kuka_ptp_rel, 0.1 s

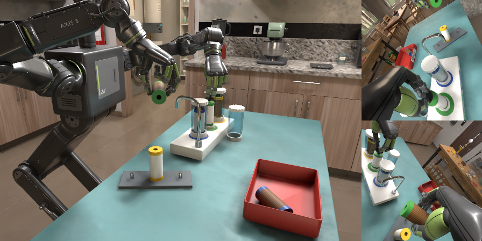R joints 145 68 -114 113 105 -73 22, 424 -272 253, -1 0 -100, 92 39 -1, 32, tips 16 21 125, 24 67 126, 6 68 125, -10 43 56, -22 42 51. L joints 102 31 -86 89 107 -65 -10, 505 28 174, -1 0 -100, -37 93 0, 6, tips 15 -33 124, 24 -54 125, 6 -54 125, -10 -43 56, -22 -42 51. Torso joints 341. Base. Camera 684 -932 432, -27 90 -35, 96 29 1

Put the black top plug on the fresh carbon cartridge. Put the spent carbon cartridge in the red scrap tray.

R: GRIP(16.8)
L: PTP_REL {A1 -0.25, A2 0.21, A3 -0.06, A4 0.27, A5 -0.19, A6 0.20, A7 -0.01}
L: GRIP(0.0)
